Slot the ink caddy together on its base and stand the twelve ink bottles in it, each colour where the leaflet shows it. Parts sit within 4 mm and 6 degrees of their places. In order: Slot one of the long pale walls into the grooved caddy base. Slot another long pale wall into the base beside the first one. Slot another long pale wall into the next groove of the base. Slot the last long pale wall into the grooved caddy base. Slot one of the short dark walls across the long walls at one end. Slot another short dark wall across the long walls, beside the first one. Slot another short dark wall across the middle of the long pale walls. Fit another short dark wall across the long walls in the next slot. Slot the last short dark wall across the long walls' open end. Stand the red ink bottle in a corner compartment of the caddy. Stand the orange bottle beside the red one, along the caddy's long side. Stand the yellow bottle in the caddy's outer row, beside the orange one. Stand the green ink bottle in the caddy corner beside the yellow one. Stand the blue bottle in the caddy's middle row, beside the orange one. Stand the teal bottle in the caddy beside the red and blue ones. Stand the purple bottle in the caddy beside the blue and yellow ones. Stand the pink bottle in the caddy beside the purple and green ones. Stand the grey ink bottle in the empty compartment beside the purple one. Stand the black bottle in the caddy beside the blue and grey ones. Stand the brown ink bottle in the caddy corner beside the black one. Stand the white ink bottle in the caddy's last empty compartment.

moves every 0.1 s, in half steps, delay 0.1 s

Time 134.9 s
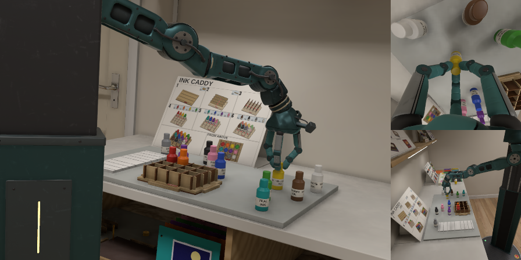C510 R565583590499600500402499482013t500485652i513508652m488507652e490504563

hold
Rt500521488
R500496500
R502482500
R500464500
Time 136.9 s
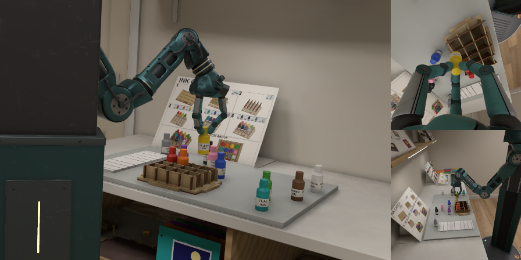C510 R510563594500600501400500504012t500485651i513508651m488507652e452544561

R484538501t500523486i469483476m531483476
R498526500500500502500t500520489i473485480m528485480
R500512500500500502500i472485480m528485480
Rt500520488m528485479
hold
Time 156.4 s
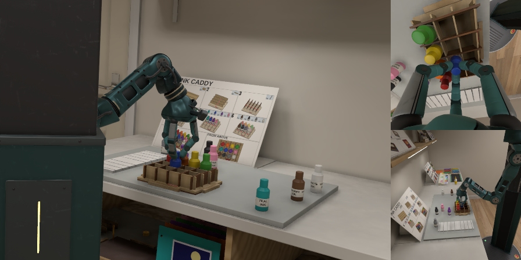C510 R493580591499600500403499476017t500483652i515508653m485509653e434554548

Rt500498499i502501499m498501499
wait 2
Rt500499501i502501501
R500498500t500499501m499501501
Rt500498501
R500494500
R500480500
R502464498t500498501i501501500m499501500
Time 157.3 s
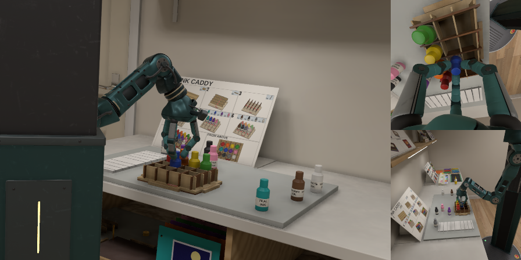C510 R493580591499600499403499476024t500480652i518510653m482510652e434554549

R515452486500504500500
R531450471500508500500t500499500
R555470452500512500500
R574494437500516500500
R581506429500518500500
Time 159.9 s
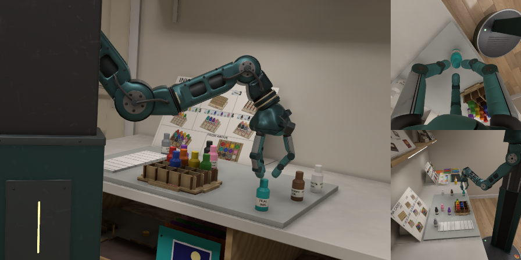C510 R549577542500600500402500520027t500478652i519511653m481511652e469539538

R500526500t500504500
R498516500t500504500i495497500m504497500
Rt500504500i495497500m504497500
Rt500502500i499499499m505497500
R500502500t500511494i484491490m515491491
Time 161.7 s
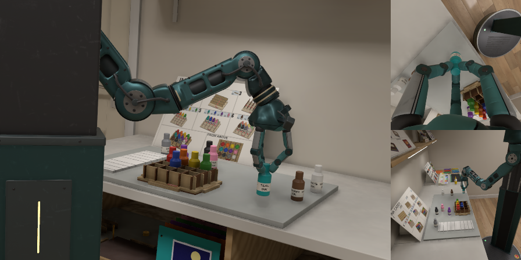C510 R548571542500600500402500520013t500485651i512507652m487507652e470538539

R436452554502488498500t500526484i468481473m531482474
R423476562502484498500t500528481i465479469m534480470
R418488567500484500500t500530480i464478467m536480468
R418488567500484500500
R420490567502484500500t500529480
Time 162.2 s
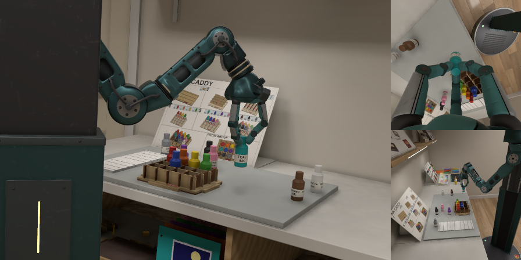C510 R532559556502600501400502509013t500485651i512507652m487507652e463543544

R420490567502484500500
R418490567502484498500
R418488567502484498500
R418490567502484500500
R420490567502484500500
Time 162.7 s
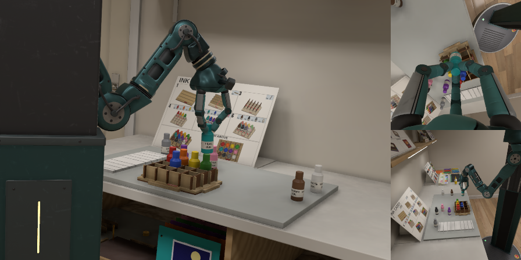C510 R511556574504600503400504494013t500485651i512507652m487507652e451548550

R420488567502484500500
R422492566500484500500
R426508563500484500500t500526483i467480472m533481472
R434528554498486502500t500526484i468480473m532482473
R458552533497492506500t500521488i473483480m527485480
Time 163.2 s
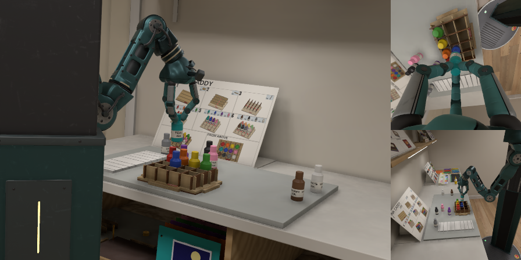C510 R490555591505600504402505480013t500485651i512507652m487507652e441550557

R484568513495496507500i473483480
R498562502497500508500t500522487i472482478m528484478
R502544500497500504500t500525484i468480474m532482474
R502522500t500528481i465479469m534480469
R500506500500500500500t500523486i471482477m529483477
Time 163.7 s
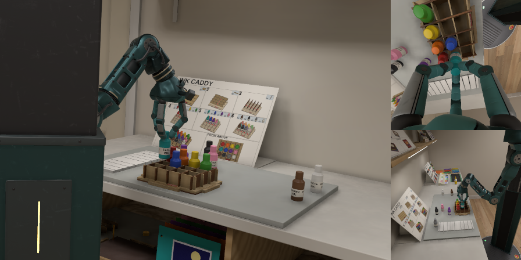C510 R485569596500600500403500476013t500485651i512507652m487507652e434553553

Rt500521488i473483480m527485480
R500498500i473483480
Ri473483480
Ri473483480
Ri473483480
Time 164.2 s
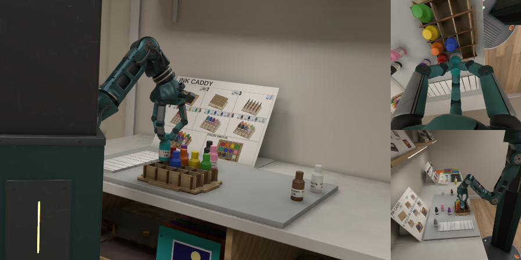C510 R485570596500600500403500476013t500485651i512507652m487507652e434553552

Ri473483480
Ri473483480
Ri474483480
Ri474483480
R500506500i474483480
R500512502i474483480
R500520502i474483480
R500524500i474483480
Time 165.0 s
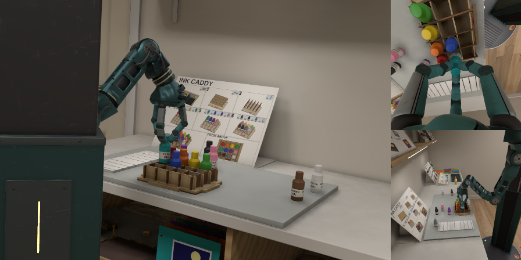C510 R485571596500600500403500476013t500485651i512507652m487507652e433553552

R500530500i474483481
R500532500i474483481
R498530500i474483481
R500522500500500500500i474483480
R500514500i474483480
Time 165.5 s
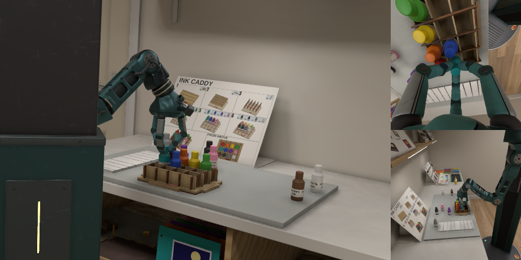C510 R485579596500600500403500476013t500485651i512507652m487507652e431554549

R500508500i474483480
Ri474482481
Ri474482481
Ri474482481
Ri474482480
Rt500516491i480486486m521488486
Rt500506497i493495496m508496496
R500500500t500499500i501500500m499500500
Rt500499500
Rt500499500i501501500m499501500
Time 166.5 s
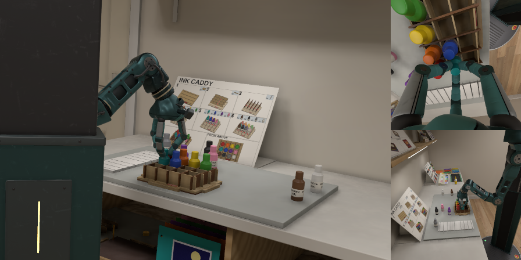C510 R485580596500600500403500476017t500483652i514508652m485508652e430555548

Rt500498500i502501500m499501500
hold
Rm499501499
Rt500500499
Rt500501500i502501500m499501500
R500498500t500499501m498501501
Ri502501500
R500494500
R500480500t500499500
R501462504t500498500i501501500m499501500
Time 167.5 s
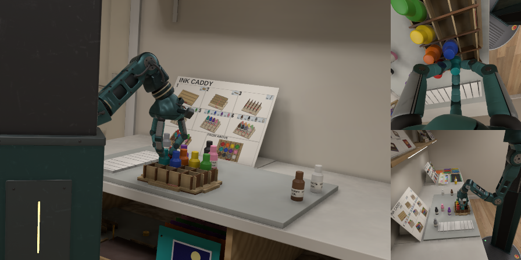C510 R485580596500600500403500476024t500480652i518510652m483510652e430555548

R510452522500506500500
R519456546500514502500
R530480574500522502500
R539504594500528500500
R540514596500528500500
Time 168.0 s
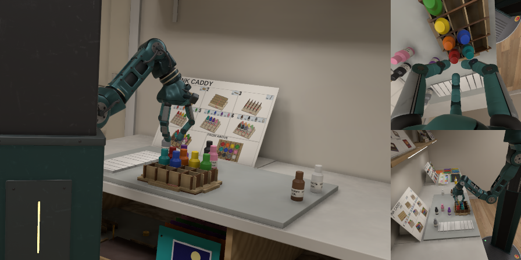C510 R490571607499600500401499488027t500478652i519511652m482511652e438550559

R536514585500526498500
R526514561500518498500
R516516537502512498500
R507510517
hold
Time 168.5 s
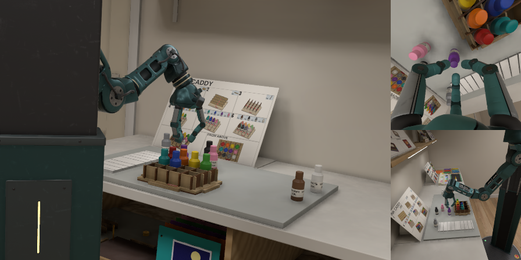C510 R497575624499600500400499505027t500478652i519511652m482511652e445541574

R500500500
hold
hold
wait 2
R502514500
R502528500t500503500i498499500m502499500
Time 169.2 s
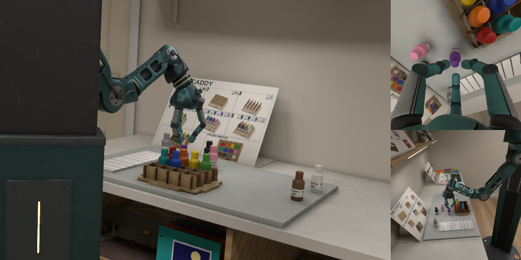C510 R497575625500600501400500505027t500478652i519511652m482511652e445541574

R502534500t500505500i496498500m504498500
R502530500t500505500
R500518500t500505500i496498500m504498500
Rt500505500i496498500m504498500
Rt500501500i498499500m501500500
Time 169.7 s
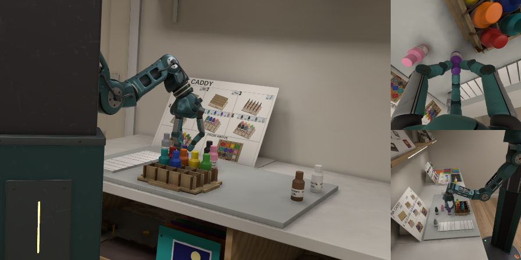C510 R498582625500600501400500505018t500483653i515509653m485509653e444542573

Rt500512494i485491491m515491491
Rt500523485i471483478m529483478
Rt500532478i463478466m538478466
Rt500530479m536479467
R500500498m536479468
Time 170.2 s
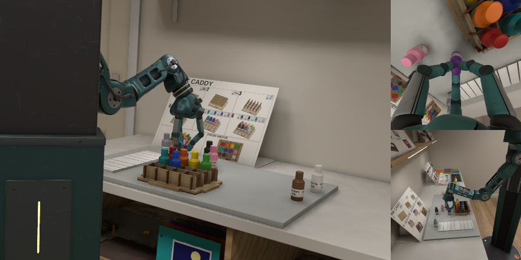C510 R498582625500600501400500505013t500486651i513508651m487507651e444542573

Ri464479468
hold
R500496500
R500482500
R500462500
R500438500
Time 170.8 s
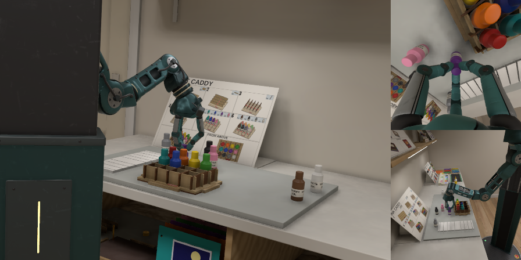C510 R498581624500600501400500505013t500486651i513508651m487507651e444542573

R501420494
R502414474
R505422448
R507442422500500498500
R510462402
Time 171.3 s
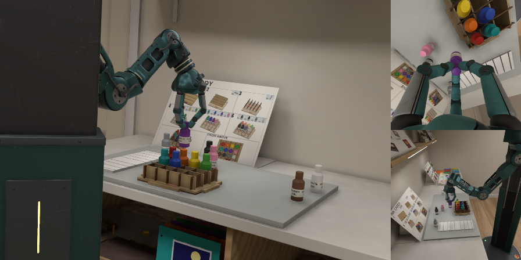C510 R498562619500600501400500505013t500486651i513508651m487507651e447540575

R510474396500500498500
R510480396
R511496400500500500500
R509518412
R505548444498500502500
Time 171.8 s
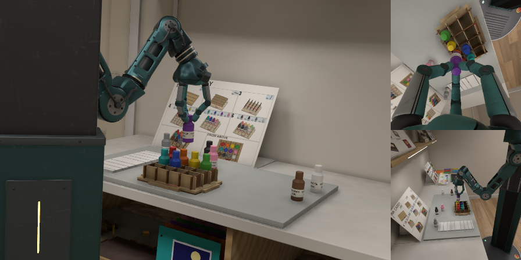C510 R501555593502600503400502505013t500486651i513508651m487507651e448545562

R502566478497500504500
R499562496497500504500
R500544500
R500522502
R500508500
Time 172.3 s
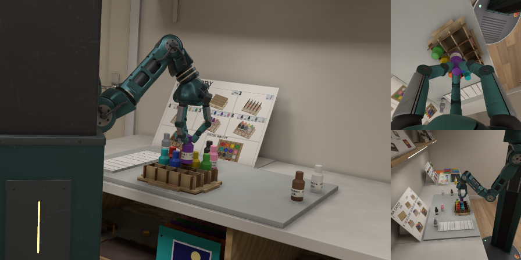C510 R501568586500600501400500505013t500486651i513508651m487507651e443551553

R500500500
hold
hold
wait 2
R500504500500500502500
R502510502
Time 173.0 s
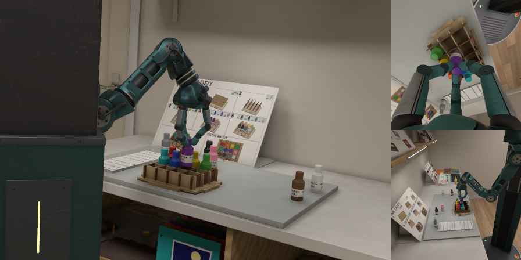C510 R501569586500600501400500505013t500486651i513508651m487507651e442551553

R502518502
R500526502
R498532500
R498532500
R500528500
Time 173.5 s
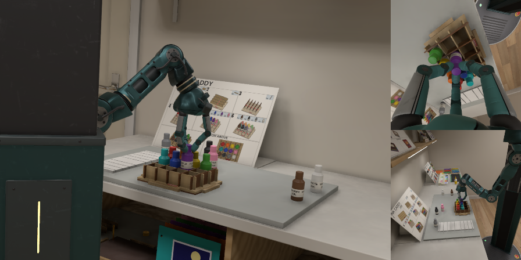C510 R501575586499600501400499505013t500486651i513508651m487507651e440552552

R500522500
R500516500
R500508500
hold
hold
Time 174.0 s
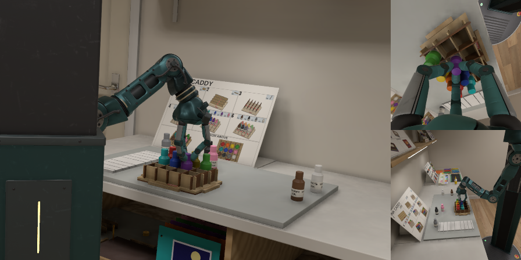C510 R501580586499600501400499505013t500486651i513508651m487507651e439553550

Rt500522486i470483477m529484478
Rt500508496i489494494m511494494
Rt500499500i500500501m500500501
Rt500499500i501501500m499501500
Rt500499500i501501500m499501500
Rt500499499i502501499m499501499
Rt500498499m499501499
